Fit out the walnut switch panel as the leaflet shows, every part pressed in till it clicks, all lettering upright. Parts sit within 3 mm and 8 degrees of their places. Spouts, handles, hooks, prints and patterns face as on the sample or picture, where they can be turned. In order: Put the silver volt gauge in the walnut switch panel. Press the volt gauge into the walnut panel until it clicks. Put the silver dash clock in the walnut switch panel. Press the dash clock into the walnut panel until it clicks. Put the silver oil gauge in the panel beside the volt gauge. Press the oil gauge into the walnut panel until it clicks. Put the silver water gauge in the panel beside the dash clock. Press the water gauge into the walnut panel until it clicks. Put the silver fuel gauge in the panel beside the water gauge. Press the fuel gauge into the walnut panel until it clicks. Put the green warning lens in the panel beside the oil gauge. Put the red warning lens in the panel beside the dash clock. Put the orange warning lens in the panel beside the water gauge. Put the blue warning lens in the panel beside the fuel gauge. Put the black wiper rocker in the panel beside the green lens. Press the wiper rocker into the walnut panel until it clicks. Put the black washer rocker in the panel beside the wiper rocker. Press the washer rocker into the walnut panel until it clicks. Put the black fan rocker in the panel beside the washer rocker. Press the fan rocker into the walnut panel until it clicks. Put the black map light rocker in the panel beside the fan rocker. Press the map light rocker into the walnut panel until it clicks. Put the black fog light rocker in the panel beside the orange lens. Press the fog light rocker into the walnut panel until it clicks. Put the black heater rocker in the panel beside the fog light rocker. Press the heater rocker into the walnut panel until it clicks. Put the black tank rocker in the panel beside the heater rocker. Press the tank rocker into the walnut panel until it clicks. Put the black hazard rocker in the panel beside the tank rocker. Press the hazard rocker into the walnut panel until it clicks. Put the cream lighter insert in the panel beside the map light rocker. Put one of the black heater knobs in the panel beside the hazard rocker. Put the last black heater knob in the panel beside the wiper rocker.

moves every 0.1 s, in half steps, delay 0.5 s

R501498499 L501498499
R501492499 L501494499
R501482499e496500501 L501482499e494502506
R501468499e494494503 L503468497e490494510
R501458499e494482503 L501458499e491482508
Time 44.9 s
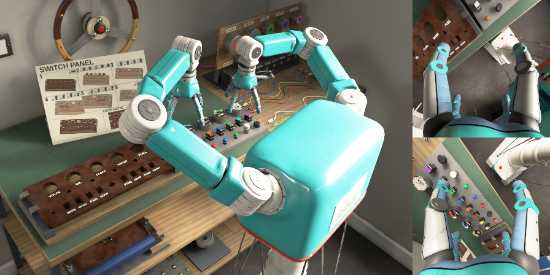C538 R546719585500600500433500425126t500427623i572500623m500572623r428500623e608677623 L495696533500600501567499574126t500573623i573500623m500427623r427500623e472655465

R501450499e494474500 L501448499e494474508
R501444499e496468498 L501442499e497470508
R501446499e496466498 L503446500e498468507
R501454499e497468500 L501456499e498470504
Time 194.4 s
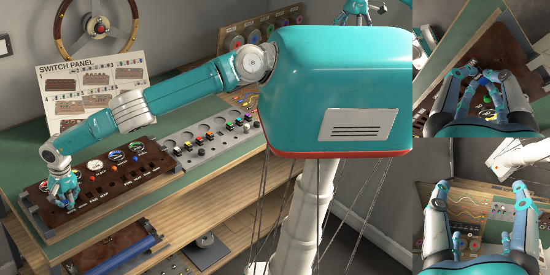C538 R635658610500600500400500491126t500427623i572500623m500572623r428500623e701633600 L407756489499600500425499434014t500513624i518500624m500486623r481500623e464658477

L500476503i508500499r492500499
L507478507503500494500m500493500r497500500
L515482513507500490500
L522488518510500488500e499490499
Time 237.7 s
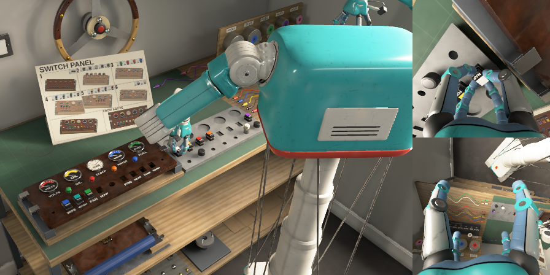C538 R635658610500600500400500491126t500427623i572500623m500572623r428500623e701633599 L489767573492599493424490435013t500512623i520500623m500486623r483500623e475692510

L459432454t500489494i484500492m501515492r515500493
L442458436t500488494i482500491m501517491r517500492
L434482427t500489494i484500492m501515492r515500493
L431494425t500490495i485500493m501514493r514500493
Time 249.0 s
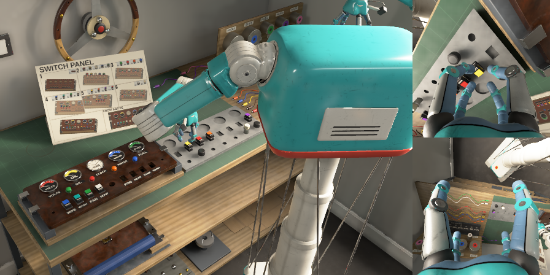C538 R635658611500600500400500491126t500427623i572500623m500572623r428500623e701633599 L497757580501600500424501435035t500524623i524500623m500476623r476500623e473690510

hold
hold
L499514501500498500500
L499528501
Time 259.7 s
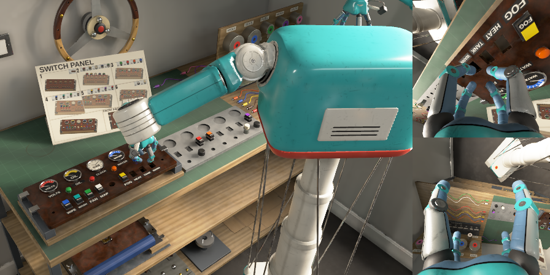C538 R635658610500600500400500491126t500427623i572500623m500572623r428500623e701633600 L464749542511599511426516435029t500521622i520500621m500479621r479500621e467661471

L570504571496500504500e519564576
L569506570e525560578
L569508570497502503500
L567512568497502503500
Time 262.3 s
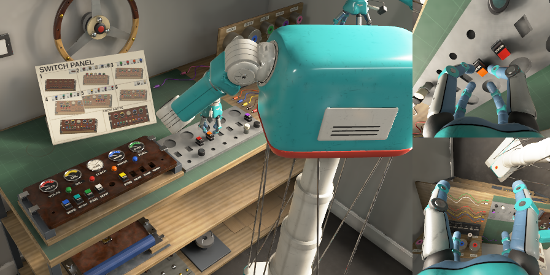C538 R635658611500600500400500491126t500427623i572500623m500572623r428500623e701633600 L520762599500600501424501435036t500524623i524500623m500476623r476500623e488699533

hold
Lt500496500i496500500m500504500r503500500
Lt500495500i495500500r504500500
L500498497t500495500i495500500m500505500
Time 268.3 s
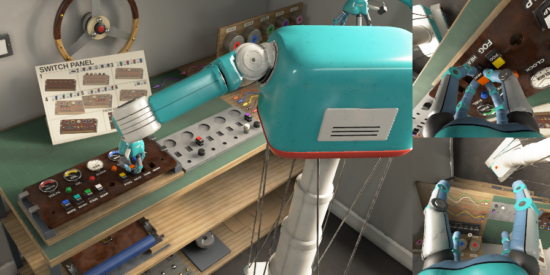C538 R635658610500600500400500491126t500427623i572500623m500572623r428500623e701633600 L453753529500600501424500435013t500514623i519500622m500488623r482500623e467659470

Li480504489r520504489
Li480504489r520504489
Lt500492496i489502495m500509495r511502495
L500496500t500501500i499500500m500501500r501500500
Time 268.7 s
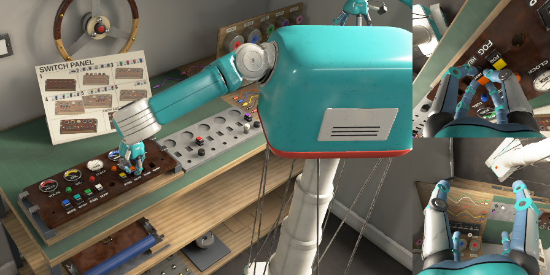C538 R635658610500600500400500491126t500427623i572500623m500572623r428500623e701633600 L453755529500600501424500435013t500513623i519500622m500488623r482500623e468661470

Lt500502500i502500500m500499500r498500500
Lt500502500i503500500m500498500r497500500
Lt500503500i504500500m500496500r496500500
Lt500509500i508500500m500490500r492500500
L500492497t500515500i513500500m500484500r487500500
L497484497i509500500m500486500r491500500
L501478501501498499500i504500500
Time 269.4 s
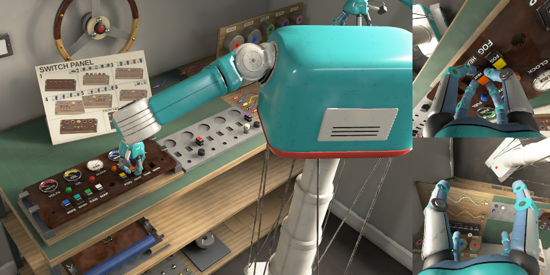C538 R635658610500600500400500491126t500427623i572500623m500572623r428500623e701633600 L453755529500600501424500435017t500516623i521500623m500486623r481500623e468661470

L511480509504498493500
L519488515509500489500
L525502520513502485500
L524512519512500486500
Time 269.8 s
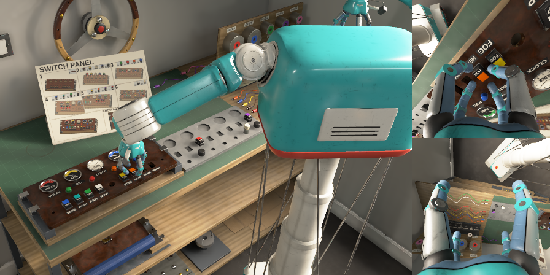C538 R635658610500600500400500491126t500427623i572500623m500572623r428500623e701633600 L452754529500600501424500435039t500527623i530500623m500475623r471500623e468660470

L514516512507500493500
L506518503503500497500
L504524502
L504530502
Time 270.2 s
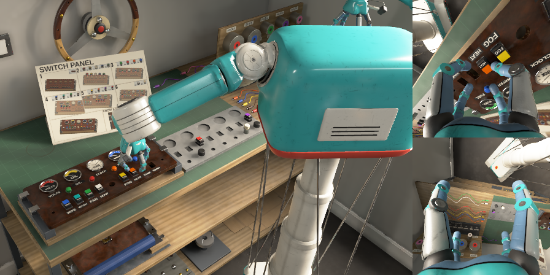C538 R635658610500600500400500491126t500427623i572500623m500572623r428500623e701633600 L456751533507599507425510435050t500532623i532500623m500469623r468500623e468660469

L506534503
L497500503500500500500t500503503i501500501m500498500r498500500
hold
Li501500500
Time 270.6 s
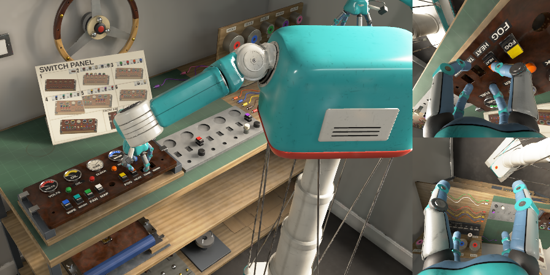C538 R635658610499600500400499491126t500427623i572500623m500572623r428500623e701633600 L458753534509599510425513435050t500532622i532500623m500468623r468500623e468662469

hold
Lt500502501
hold
L499502499
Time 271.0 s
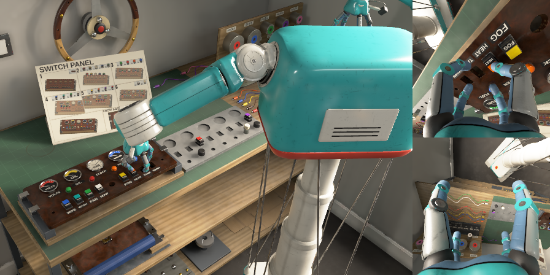C538 R635658610500600500400500491126t500427623i572500623m500572623r428500623e701633600 L457753534507599507425510435051t500532623i533500623m500468623r468500623e468661470

L500500497
L500498497t500502500
L503496497500500497500t500494500i495500500m500505500r505500500
L507494499502500496500
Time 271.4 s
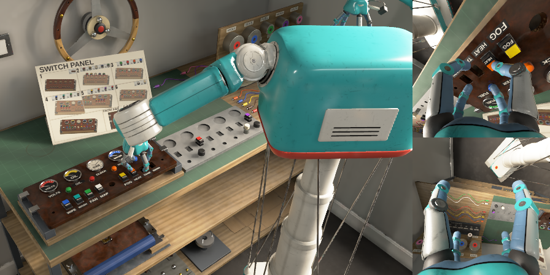C538 R635658610499600500400499491126t500427623i572500623m500572623r428500623e701633600 L457753534508599508425511435053t500533623i533500623m500467623r467500623e468661470

L515486507502500496500m500505500r505500500
L529476522t500495500i495500500m500505500r505500500
L546476542499500501500i495500500m500505500r505500500
L563488561t500497499i497500499m500504499r503500499
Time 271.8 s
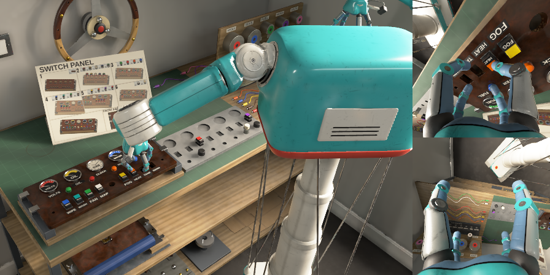C538 R635658610500600500400500491126t500427623i572500623m500572623r428500623e701633600 L457753534508599509425512435053t500533624i533500623m500467623r467500623e468661470

L573498571499500501500t500490496i487500495m500514495r514500495
L576500574499500501500t500500499i499500500m500501500r501500500
L577500573499500501500t500503501
L577500573497500503500t500505502e510566565
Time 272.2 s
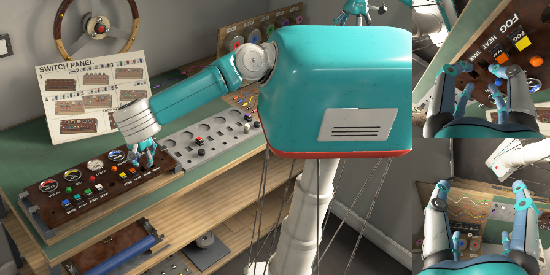C538 R635658610500600500400500491126t500427623i572500623m500572623r428500623e701633600 L462749538510599509425514435039t500526624i527500623m500473623r473500623e468660470

L577502573
L576504574499500501500
L576504574500500503500
L576504574500500503500
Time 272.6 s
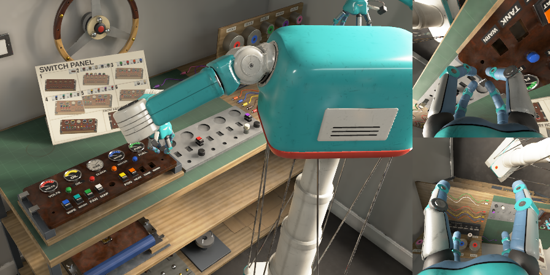C538 R635658611500600500400500491126t500427623i572500623m500572623r428500623e701633600 L478749554509599508425512435028t500521622i521500621m500480622r480500621e466668480

L577504573499500501500
L577504573499500501500
L576504574499500501500
L576504574499500501500
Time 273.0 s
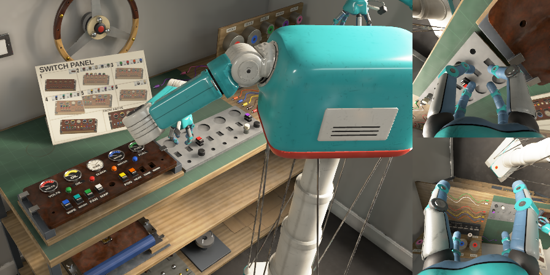C538 R635658610500600500400500491126t500427623i572500623m500572623r428500623e701633600 L495750570507600506425509435035t500524623i524500623m500476623r476500623e469682496

L577504573497500503500
L577504573
L576504574500500503500
L576506571500500503500
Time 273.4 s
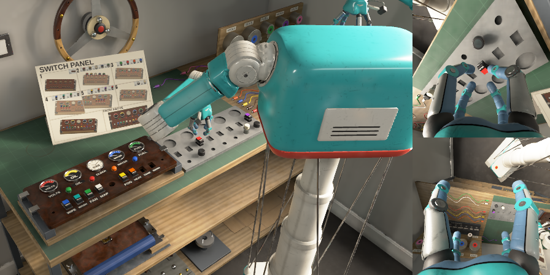C538 R635658611500600500400500491126t500427623i572500623m500572623r428500623e701633600 L512752587506600505425507434035t500524623i524500623m500476623r476500623e477693516

L577504573
L577504576499500501500
L576504574
L577504573500500503500
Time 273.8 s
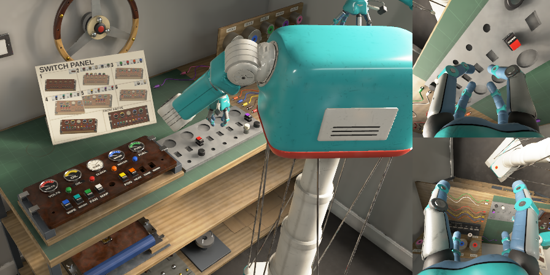C538 R635658611500600500400500491126t500427623i572500623m500572623r428500623e701633600 L529753603504600503425505434035t500524623i524500623m500476623r476500623e489699536

L569508567500500503500
L558514555
L537514536
L515508513500500500500
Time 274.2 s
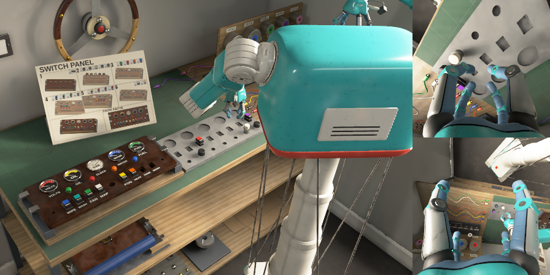C538 R635658611500600500400500491126t500427623i572500623m500572623r428500623e701633600 L546755620502600501425503434035t500524623i524500623m500476623r476500623e505699554

L500504500
L497502497
L500502497
hold
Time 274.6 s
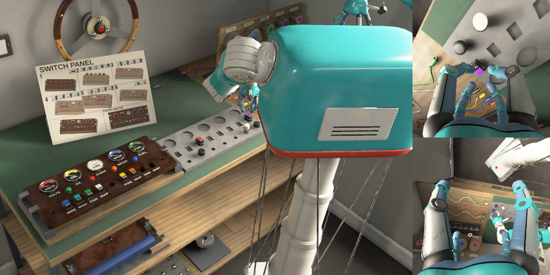C538 R635658611500600500400500491126t500427623i572500623m500572623r428500623e701633600 L560758633501600500424501435035t500524623i524500623m500476623r476500623e524692569

hold
hold
hold
hold
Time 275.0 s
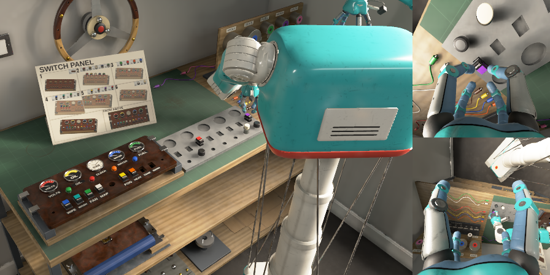C538 R634658611500600500400500491126t500427623i572500623m500572623r428500623e701633600 L561759634501600500424501435035t500524623i524500623m500476623r476500623e528690571

L499496499
L499494499
hold
L500496497
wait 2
L502514496500500503500
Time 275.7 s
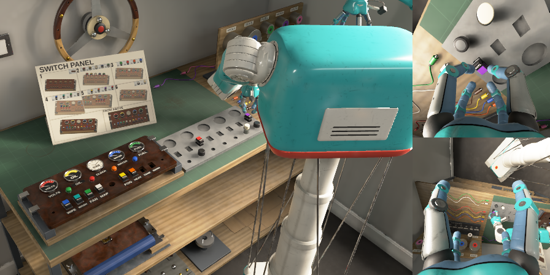C538 R635658611500600500400500491126t500427623i572500623m500572623r428500623e701633600 L561759634501600500424501435035t500524623i524500623m500476623r476500623e528691571

L503530494
L503534497
L501528499
L501514499
L499502499
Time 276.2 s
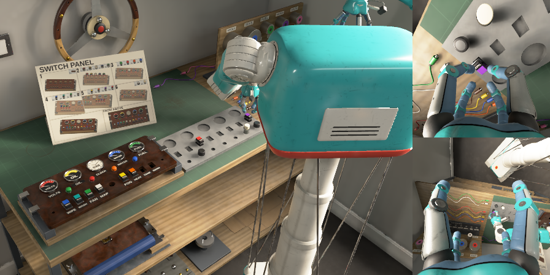C538 R635658611500600500400500491126t500427623i572500623m500572623r428500623e701633600 L561759634501600500424501435035t500524623i524500623m500476623r476500623e528691571

hold
hold
L500498497t500495500i496500500m500505500r504500500
hold
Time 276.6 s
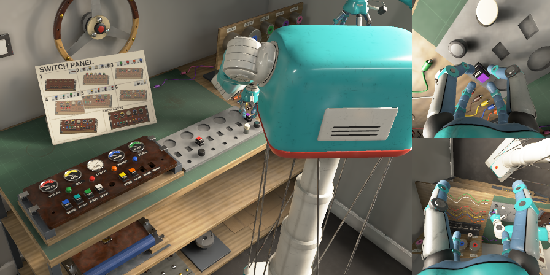C538 R635658611500600500400500491126t500427623i572500623m500572623r428500623e701633600 L561766634500600500424500435035t500524623i524500623m500476623r476500623e532691571

Lt500495500i496500500m500505500r504500500
Lt500495500i496500500m500505500r504500500
Lt500495500i496500500m500505500r504500500
Lt500495500i501500500m500505500r505500500
Lt500495500i501500500m500505500r499500500
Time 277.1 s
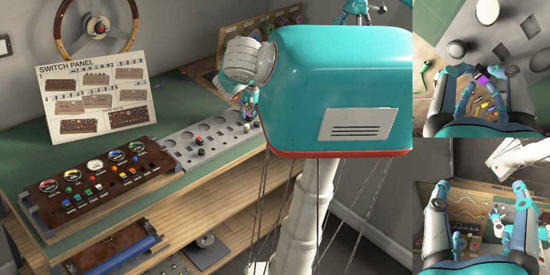C538 R635658611500600500400500491126t500427623i572500623m500572623r428500623e701633600 L561767634500600500424500435033t500523623i524500623m500477623r477500623e532691571

Lt500495500m500505500r499500500
Lt500497498i494500498m500505497r507500497
Lt500492495i486500495m500513493r515500494
L500490497t500489493i484500493m500516490r517500492
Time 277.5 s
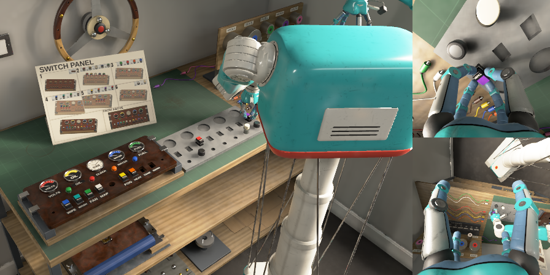C538 R635658611500600500400500491126t500427623i572500623m500572623r428500623e701633600 L561767634500600500424500435020t500516623i520500623m500483623r481500623e532691571

L500478497r515500493
L496458496t500490495m500515492
L492442491
L474434472
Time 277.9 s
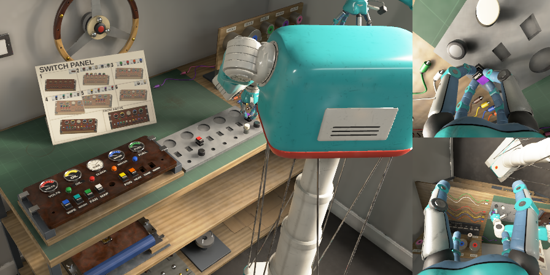C538 R635658611500600500400500491126t500427623i572500623m500572623r428500623e701633600 L561767634500600500424500435015t500514624i520500623m500486624r481500623e532691571

L455436452
L437456436t500490494i484500492m500515491r516500492
L428476427t500488493i482500491m500517490r518500491
L426488424t500487492i480500490m500519488r520500489
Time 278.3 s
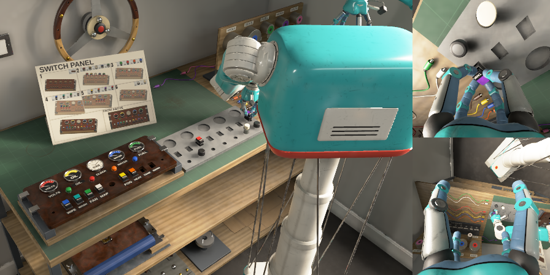C538 R635658611500600500400500491126t500427623i572500623m500572623r428500623e701633600 L561762633500600500424500435013t500513623i519500623m500487623r482500623e529691570

L427490426t500486492i480500489m500520488r521500489
L427492426t500489494i482500491m500517490r518500491
L427492426t500491495i485500493m500514492r515500493
L426490424
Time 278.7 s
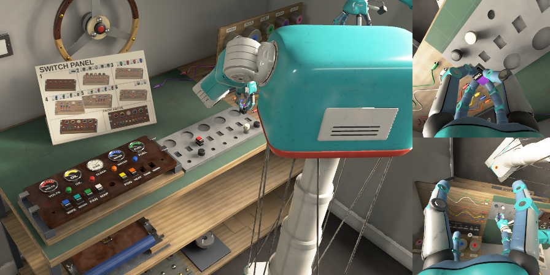C538 R635658611500600500400500491126t500427623i572500623m500572623r428500623e701633600 L552750625500600501424500434013t500513623i519500623m500487623r482500623e514695562

L427490426
L426492427
L426492427
L426492427e451474414
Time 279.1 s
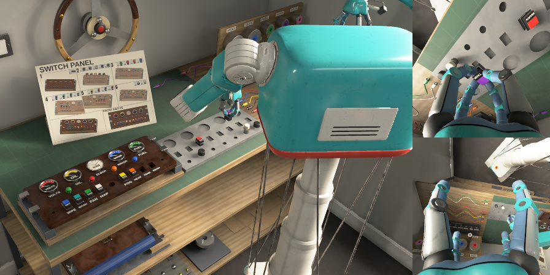C538 R635658611500600500400500491126t500427623i572500623m500572623r428500623e701633600 L533748607500600501425500434013t500513623i519500623m500487623r482500623e493699542

L427490426
L426490424
L424492426
L426494427
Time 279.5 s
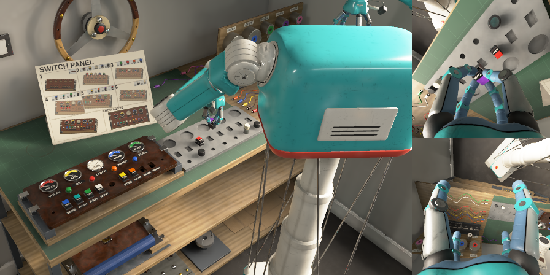C538 R635658611500600500400500491126t500427623i572500623m500572623r428500623e701633600 L519747593500600501425501434013t500513623i519500623m500487623r482500623e482696529

L427494429
L426496427e482442420
L426498427e489442425
L426498427e493442429
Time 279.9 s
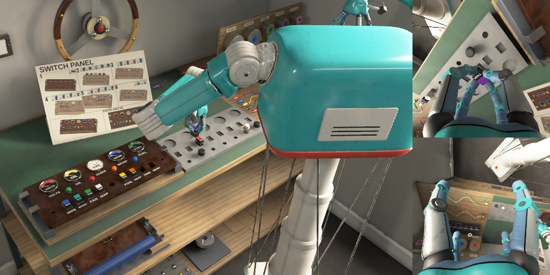C538 R635658611500600500400500491126t500427623i572500623m500572623r428500623e701633600 L502745576500600501425501434013t500513623i519500623m500487623r482500623e472688510

L426500427
L424502426
L428504430
L445516445
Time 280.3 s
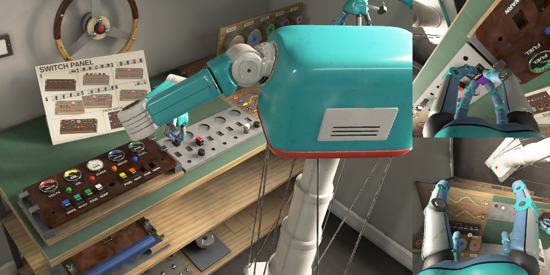C538 R635658611500600500400500491126t500427623i572500623m500572623r428500623e701633600 L485745560500600501425501434013t500513623i519500623m500487623r482500623e466675492

L461524462
L481518480
L493508493
hold
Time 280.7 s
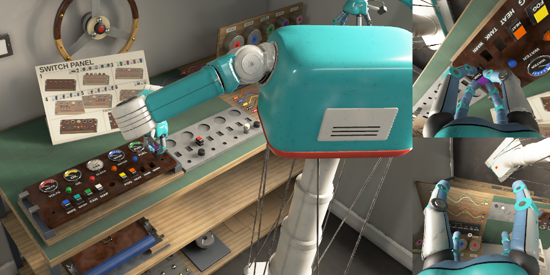C538 R635658610500600500400500491126t500427623i572500623m500572623r428500623e701633600 L468745544500600501425501434013t500513623i519500623m500487623r482500623e465662477

hold
hold
hold
hold
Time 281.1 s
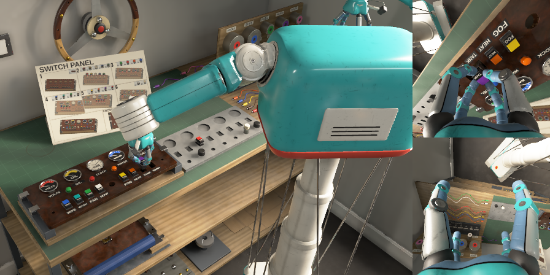C538 R635658610500600500400500491126t500427623i572500623m500572623r428500623e701633600 L459749535500600501425501434013t500513623i519500623m500487623r482500623e466659472

L503498500
hold
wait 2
L501504501500500497500
L503510503
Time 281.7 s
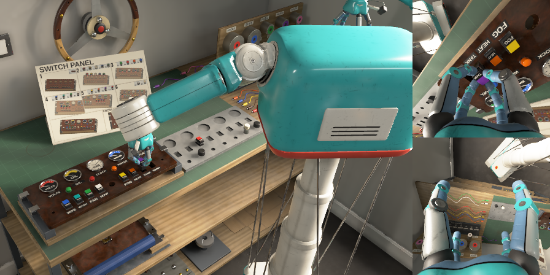C538 R635658610500600500400500491126t500427623i572500623m500572623r428500623e701633600 L459750535500600501425500434013t500513623i519500623m500487623r482500623e466660472

L501512501
L501510499
L500510497
L500516497t500489494i483500491m500516491r517500491
L500520497t500488493i481500490m500517490r519500490
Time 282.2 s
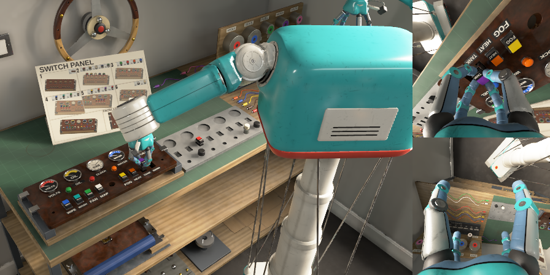C538 R635658610500600500400500491126t500427623i572500623m500572623r428500623e701633600 L460751535501600501425501434013t500513623i519500623m500487623r482500623e466660472

L500522497t500486492i479500489m500520488r522500488
Lr522500489
Li479500490
hold
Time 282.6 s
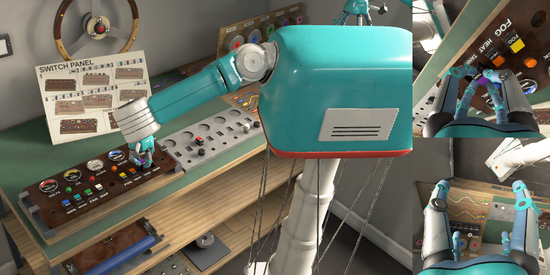C538 R635658610499600500400499491126t500427623i572500623m500572623r428500623e701633600 L460752536500600501425501434013t500513623i519500623m500487622r482500623e467662473

hold
L500510497
L500500497
L500492497
L500486497
Lt500491495i485500493m500514493r516500492
L501496499
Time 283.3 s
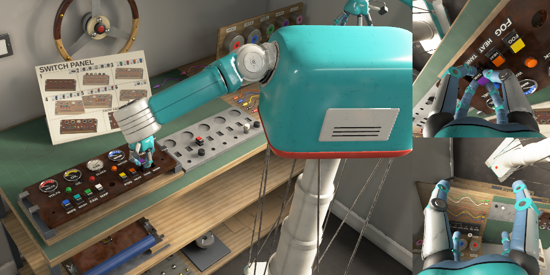C538 R635658610499600500400499491126t500427623i572500623m500572623r428500623e701633600 L460752536500600501425501434013t500513622i519500622m500487622r482500622e467662473

L500500500
hold
hold
hold
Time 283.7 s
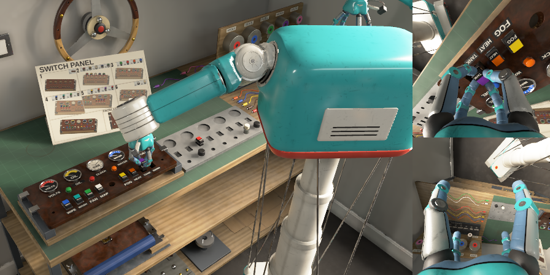C538 R635658610500600500400500491126t500427623i572500623m500572623r428500623e701633600 L460750535501600501425501434013t500513622i519500623m500487622r482500623e466661473

L499502499
L496504498500502503500
L497506500
L500508500
L500512497
